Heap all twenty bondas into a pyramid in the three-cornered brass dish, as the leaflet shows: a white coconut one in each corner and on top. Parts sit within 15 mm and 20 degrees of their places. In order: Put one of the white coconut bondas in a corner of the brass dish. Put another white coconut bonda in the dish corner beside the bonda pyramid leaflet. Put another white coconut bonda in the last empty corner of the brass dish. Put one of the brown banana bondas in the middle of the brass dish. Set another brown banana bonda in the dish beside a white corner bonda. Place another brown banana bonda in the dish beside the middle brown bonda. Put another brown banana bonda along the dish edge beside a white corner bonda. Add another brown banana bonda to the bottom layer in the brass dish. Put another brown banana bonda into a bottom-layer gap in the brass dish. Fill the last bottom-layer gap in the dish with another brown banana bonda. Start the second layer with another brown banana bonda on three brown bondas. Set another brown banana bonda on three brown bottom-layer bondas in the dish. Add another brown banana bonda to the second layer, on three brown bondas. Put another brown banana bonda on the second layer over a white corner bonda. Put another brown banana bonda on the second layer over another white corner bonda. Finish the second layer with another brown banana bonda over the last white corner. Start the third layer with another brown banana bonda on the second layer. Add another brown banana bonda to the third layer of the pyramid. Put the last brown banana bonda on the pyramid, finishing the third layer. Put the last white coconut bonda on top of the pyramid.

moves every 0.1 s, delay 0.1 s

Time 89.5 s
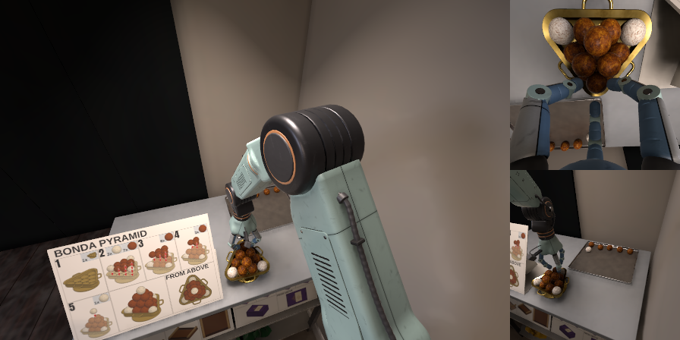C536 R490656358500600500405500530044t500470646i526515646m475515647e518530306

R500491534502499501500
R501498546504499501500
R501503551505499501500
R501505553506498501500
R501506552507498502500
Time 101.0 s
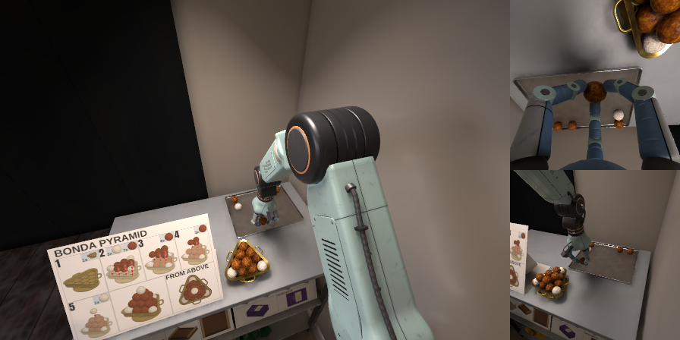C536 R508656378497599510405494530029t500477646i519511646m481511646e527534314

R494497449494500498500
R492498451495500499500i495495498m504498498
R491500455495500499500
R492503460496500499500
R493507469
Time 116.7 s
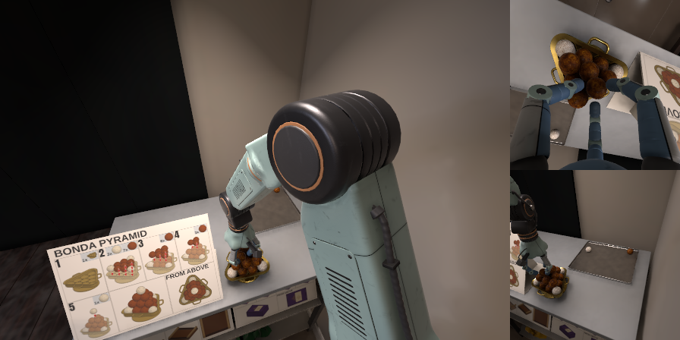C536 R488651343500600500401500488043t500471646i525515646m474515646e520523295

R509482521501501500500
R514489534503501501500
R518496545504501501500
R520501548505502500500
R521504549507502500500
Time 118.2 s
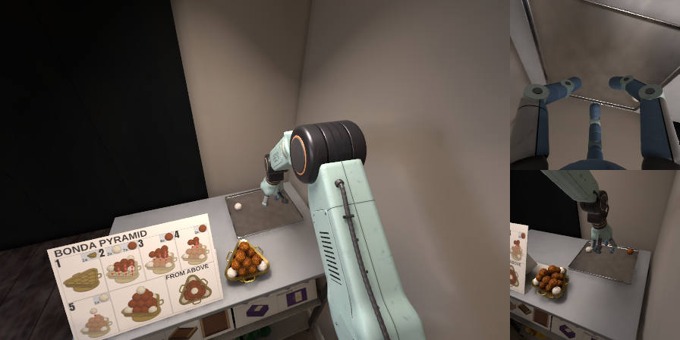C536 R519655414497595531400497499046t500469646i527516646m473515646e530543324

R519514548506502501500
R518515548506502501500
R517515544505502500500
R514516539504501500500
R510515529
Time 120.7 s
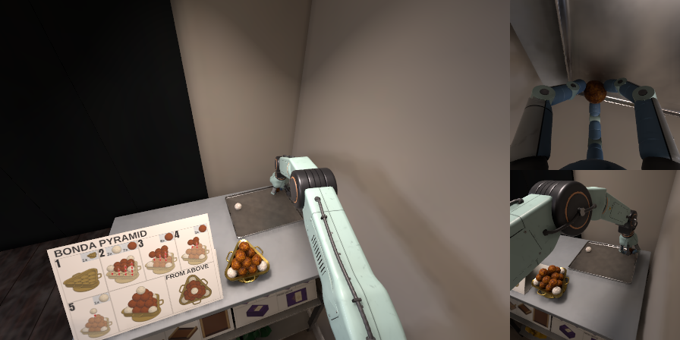C536 R531674451497591541400496502031t500477646i520512646m480511646e537583346

R492480476499501500500
R489480464497502500500
R486480456496502500500
R486482453495503500500t500504499i495497498m504498499
R485484451493504501500t500504498m504497498
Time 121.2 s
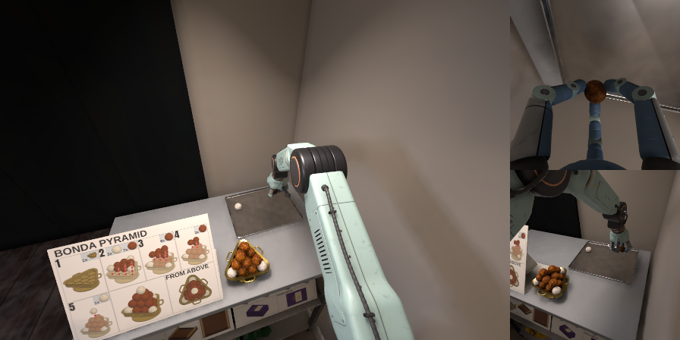C536 R525663431498593537400496506030t500477646i520512646m480512646e533558335

R485485451492504501500i494496497m505497498
R485485452492504500500
R484486452492504500500
R485487451492505500500i495497498
R485488451492505500500
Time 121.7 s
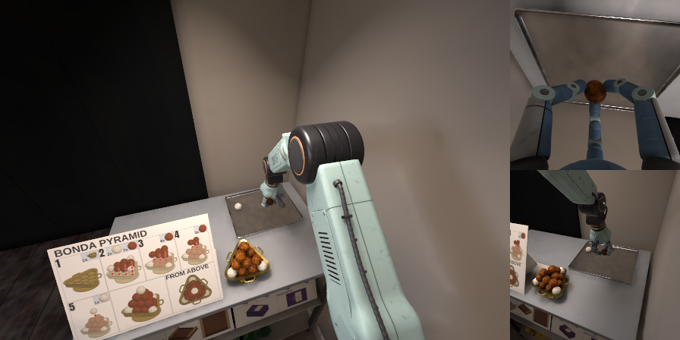C536 R517656406499597526401496514029t500477646i519511646m480511646e530543324

R485488451492505501500
R485489451491505501500
R484490451491505500500
R484490451492504500500
R484491451493504500500
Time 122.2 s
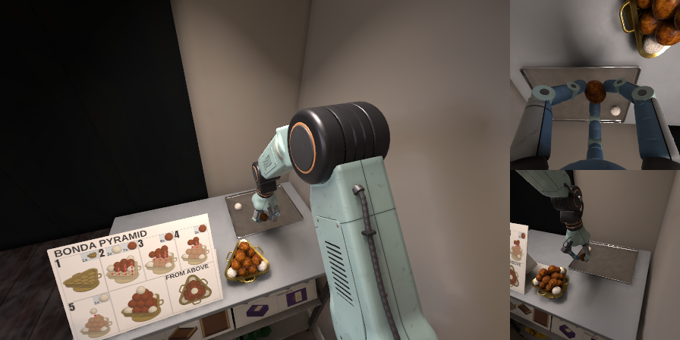C536 R508650378500599512403497524029t500478646i519511646m480511646e527531310

R484493451493504500500
R484494451493504501500
R486497455495503501500
R487501460496502500500
R490507470497501500500
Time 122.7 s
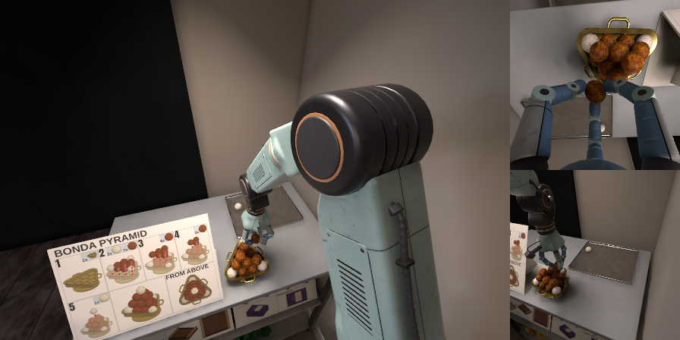C536 R500647352500600502405499530029t500478646i519511646m480511646e526523297

R493512480t500503499i496498499m503497499
R497514489t500502499i497499499m502497499
R499512497
R500507500
Rm503498499
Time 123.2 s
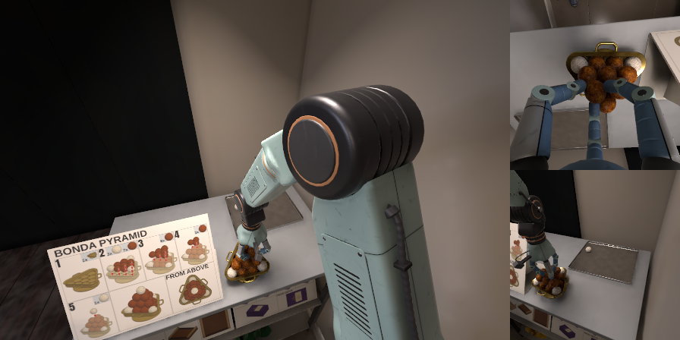C536 R497653344500600500405500531029t500477646i519511646m479510646e523523296

hold
hold
R499501500t500501500i499499500m502499500
Rt500499500i500499500m501500500
R499501499t500498500i502501500m498501500
R500499499t500496500i504502500m496502500
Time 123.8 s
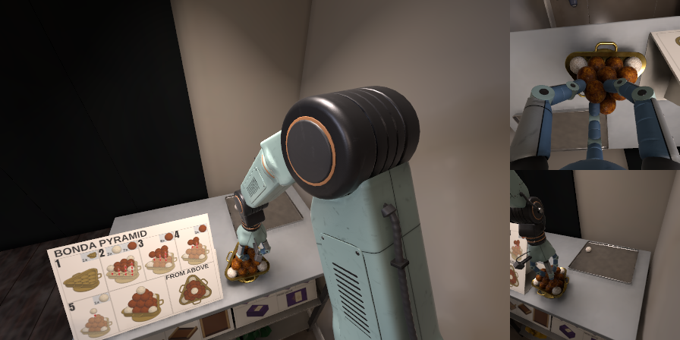C536 R497654344500600500405500531031t500476646i520512646m479511646e523523297

R500491500t500493500i507505500m494504500
R500483502i506504500m495504500
R498483510
R495487521500499500500i502501500
R491495536501498500500
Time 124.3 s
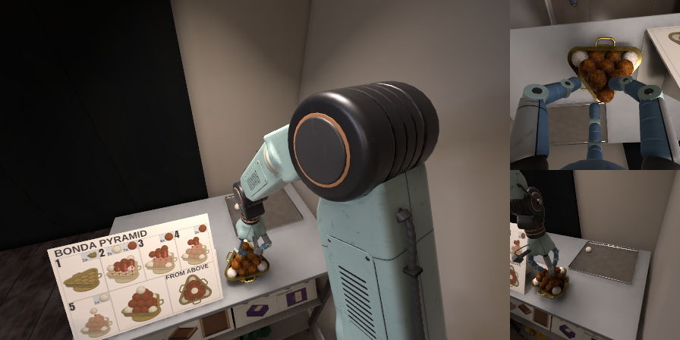C536 R496647348500600500405500530046t500469646i526516646m473515646e524522294

R488502547502497501500i501500500
R487507552502497501500
R487510553503496501500
R488512552503496501500
R488513552503496501500
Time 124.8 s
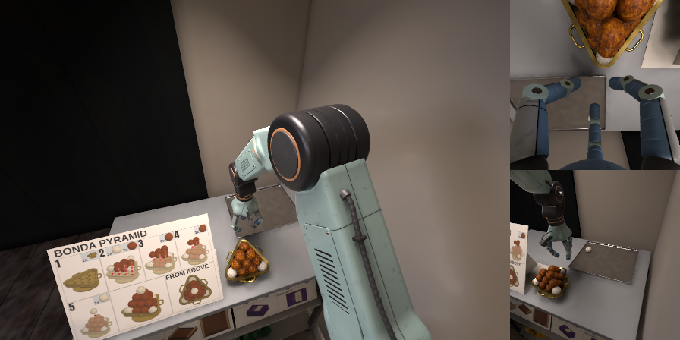C536 R490650376498600503403498524047t500469646i527516646m473515646e519535312

R487514552504496501500
R487515552504496501500
R487517551503496501500
R488518550503496501500
R489519546503497501500
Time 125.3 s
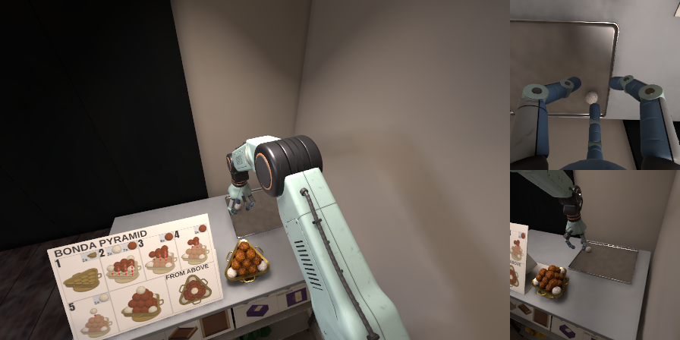C536 R483659405497600508401496516047t500469646i527516646m473515646e514556329

R490520540
R492519530
R495516518
R498509508
hold
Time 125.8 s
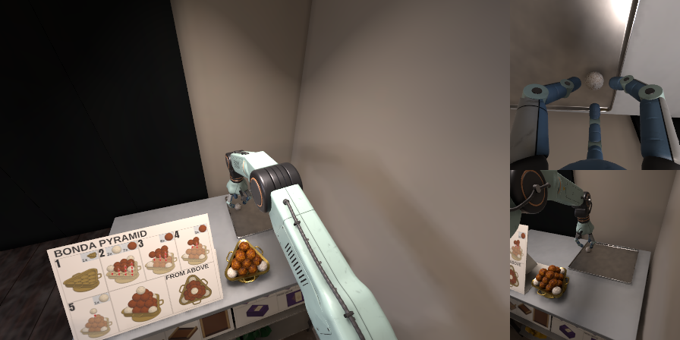C536 R480667419496600509401495515047t500469646i527516646m473515646e512574337

R500500500
hold
R500502500t500503500i496498500m504498500
R500511501
R500520501t500503500i496498500
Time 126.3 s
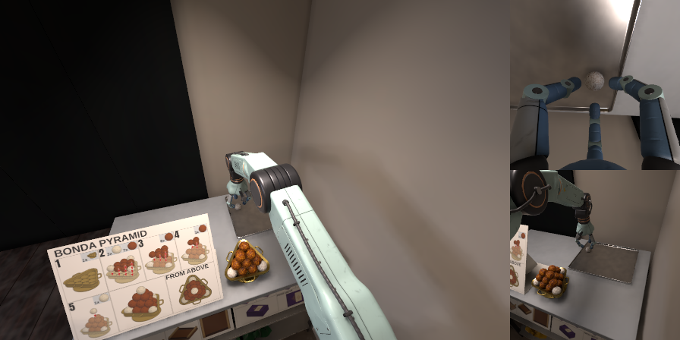C536 R480669419496599509401495515042t500471646i525515646m475514646e512577338

R500520501t500503500i496498500m504498500
R500512501t500503500i496498500m504498500
R500507500t500503500i496497500
R500502500t500503500i496497500m504498500
Rt500503501i501500500m501500500
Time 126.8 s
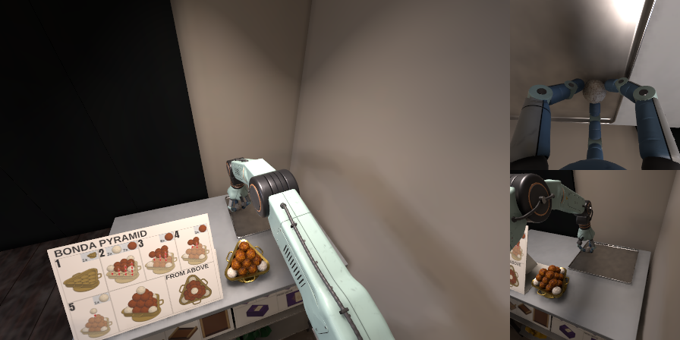C536 R480675420496599509401495515032t500475646i520512647m479512647e511581339

Rt500501500i498499499m502499499
Rt500503498i493496497m506497497
R500499500t500502499i494497498m504497498
R500494500t500502499
R500487498i496498498
R502481488500499500500i497498499m504499499
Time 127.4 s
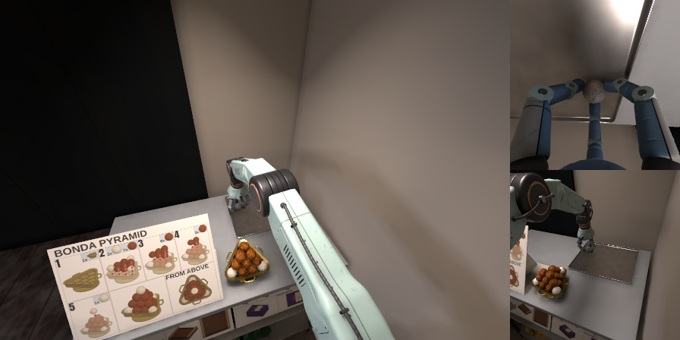C536 R480674419496599509401495515031t500475646i519511646m480511646e512580339

R504476477
R506474465499499500500
R508474456498499499500t500503499i496498498m504498499
R508476453498499499500i495497498
R508477451497498499500t500504498i494497497m505497498
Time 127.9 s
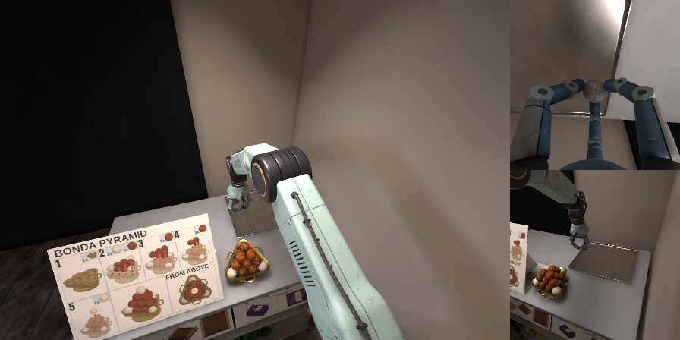C536 R482662405496600509401495513031t500475646i520511646m481511646e513558330

R508478451497498498500i495497498
R509479451497498498500
R508481451496498499500
R508482451496498499500t500503499
R508483451496498498500
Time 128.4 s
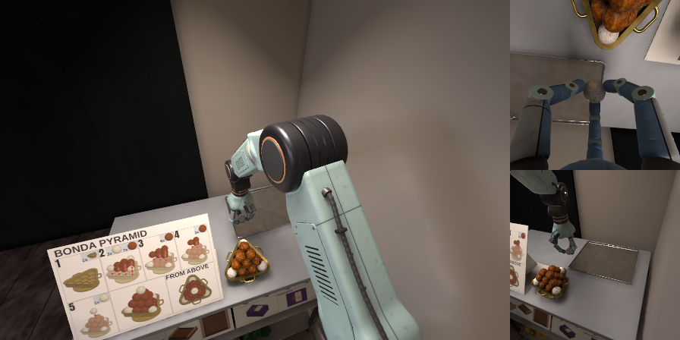C536 R487650378498600505401497510030t500476645i519511646m481511646e518535312

R508485452497498498500
R507488456
R507492462498499500500
R505498470i496498499m504498499
R504505478m504498498
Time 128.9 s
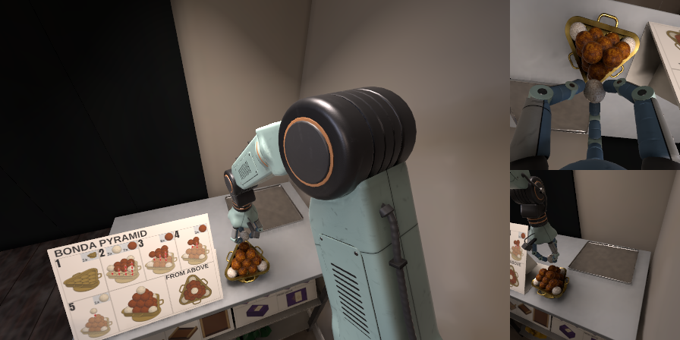C536 R491643351499600501400499507029t500476645i519511646m481511646e523522294

R501509489m503498499
R500511496499500499500t500501500i497499499
Rm502499499
R500502500t500502500
Ri498498499
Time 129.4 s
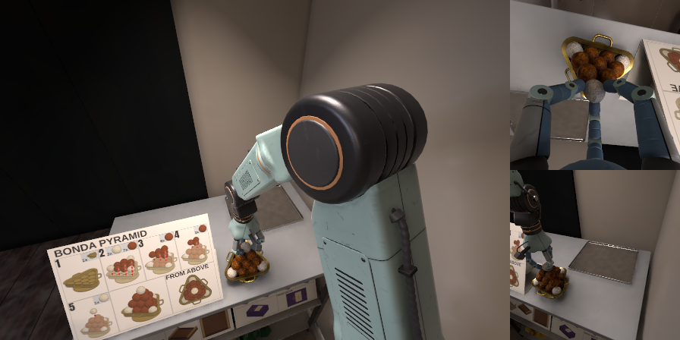C536 R492647346500600500400500507030t500475646i519511646m481510646e523522294

hold
Rt500502499i498499499
R499501500t500501500i499500500m501500500
R499502500t500499500i501501500m499500500
R499502500t500496500i503502500m497502500
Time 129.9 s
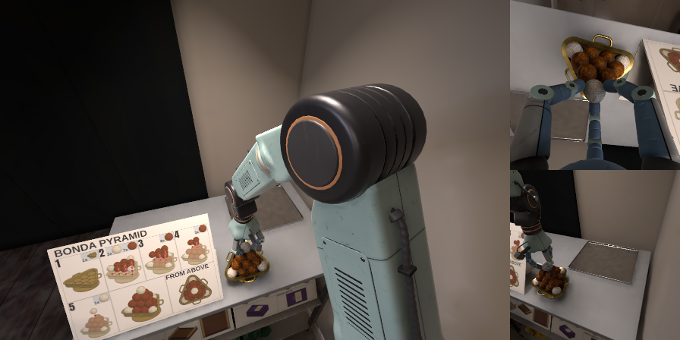C536 R492647346500600500400500507030t500475646i519511646m480511646e522522294

R500499500t500494500i504503500m495502500
R500492500t500483500i516509500m485509500
R501483500i516509500m485509500
R506471500i513507500m488508500
R512463500
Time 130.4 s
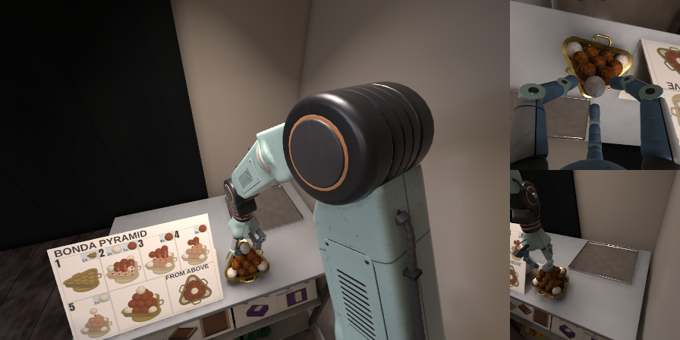C536 R492644346500600500400500507058t500461646i531518647m469517646e524521292

R520461500
R529464501
R537470501
R541478500
R538485500
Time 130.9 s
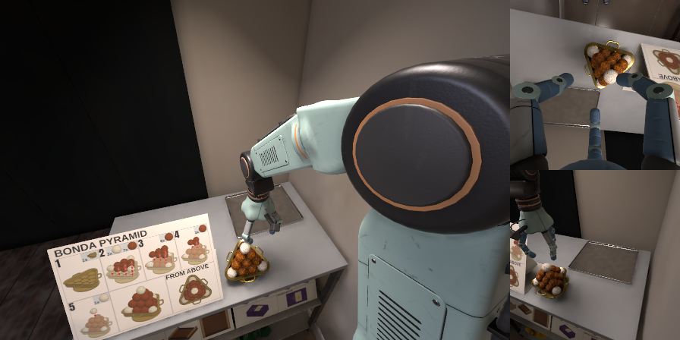C536 R505625346500600500400500507070t500457646i537521646m463521646e534514280

R533491500
R525495500
R517498500
R509499500
hold
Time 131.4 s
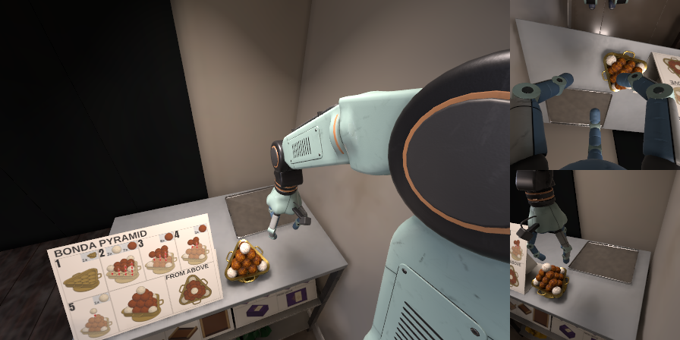C536 R521620346500600500400500507070t500457646i537521646m463521646e538512273

hold
hold
hold
hold
hold
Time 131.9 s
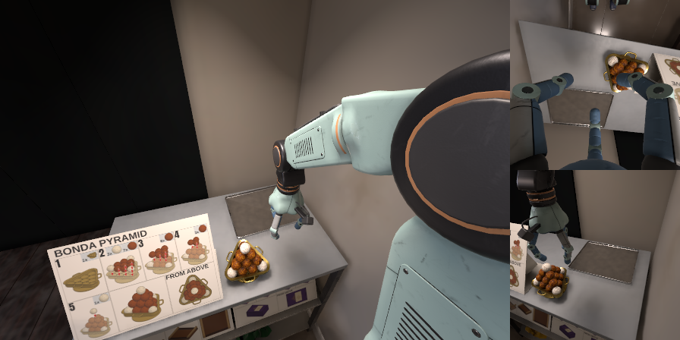C536 R522620346500600500400500507070t500457646i537521646m463521646e538512273

hold
hold
hold
hold
hold
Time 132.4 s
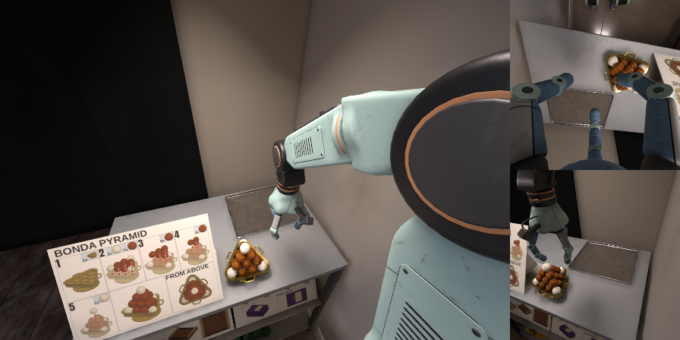C536 R522620346500600500400500507070t500457646i537521646m463521646e538512273

done
